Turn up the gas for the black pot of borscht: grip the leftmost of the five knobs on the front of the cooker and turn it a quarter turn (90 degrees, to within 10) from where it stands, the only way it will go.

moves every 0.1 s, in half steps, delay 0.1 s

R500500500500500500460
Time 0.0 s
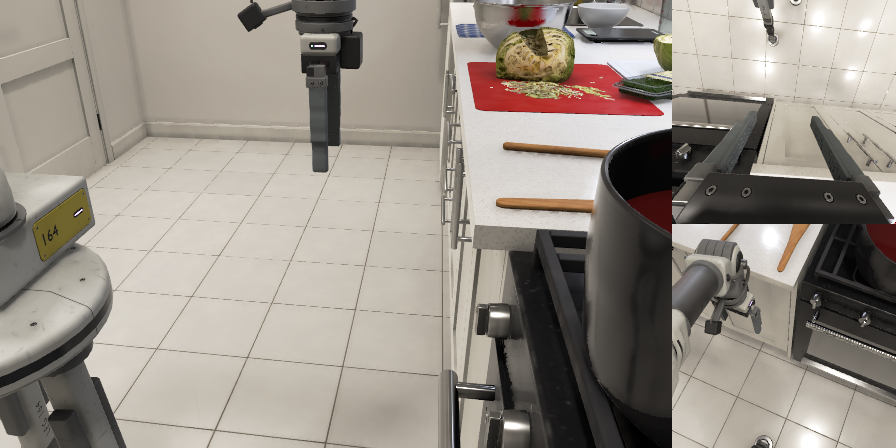C526 R496561421500600500516500599080e421457413

R503502497499500496500
R504508493499500489500
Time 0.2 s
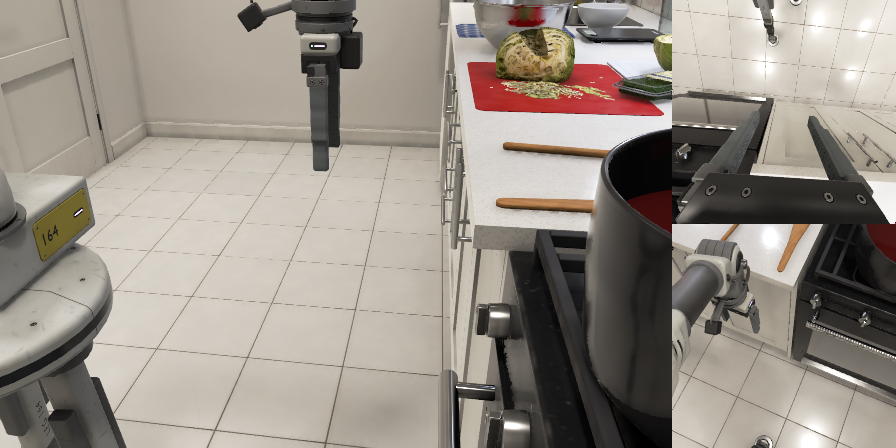C526 R496561421501600500516500599057e421457413

R508516483497500481500
R513526472495500472500
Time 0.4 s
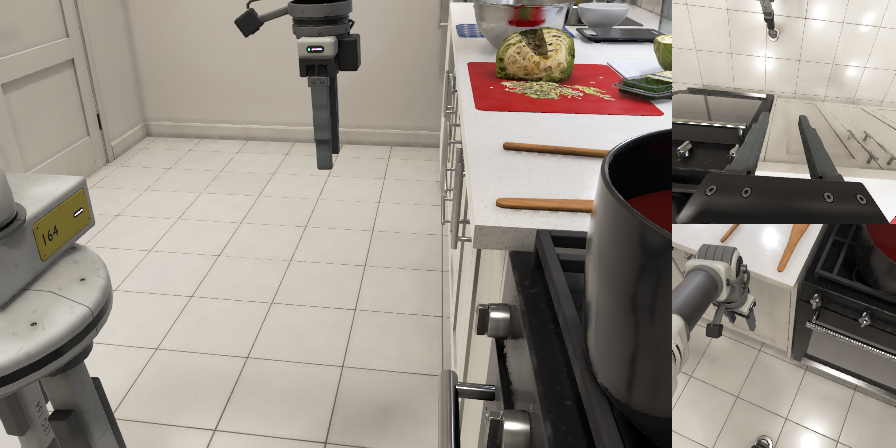C526 R497563419508600499516500599040e419456413

R517532465494500466500
R517532463495500464500
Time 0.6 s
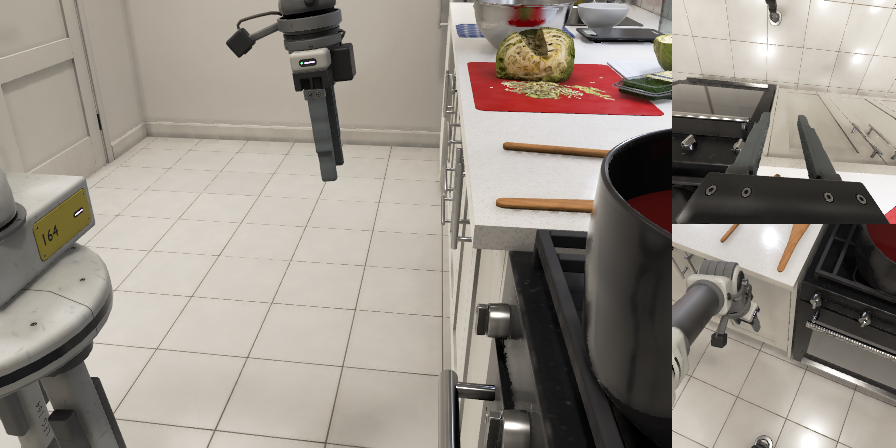C526 R499566415520598497516500599040e416455412

R517532465495500464500
R519532466493500461500
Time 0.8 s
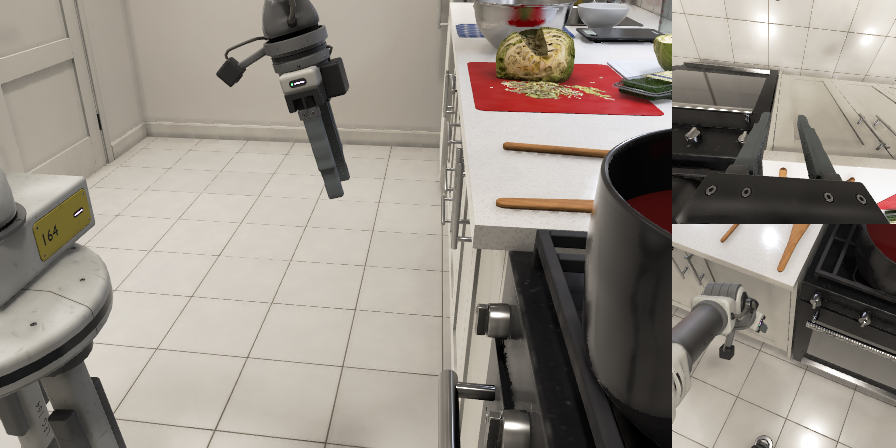C526 R501569412532594495516500599040e414455412

R519530464493500463500
R518530467494500466500
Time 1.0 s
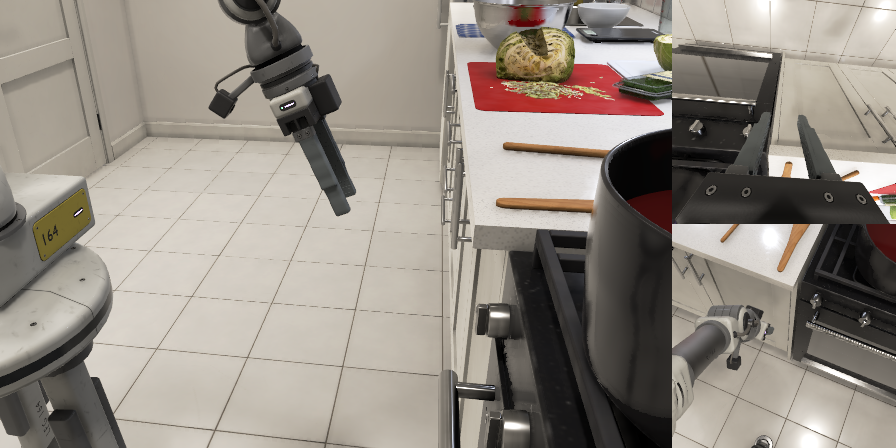C526 R503573408545589492516500599040e415455413

R518530469494500466500
R518528469495500464500
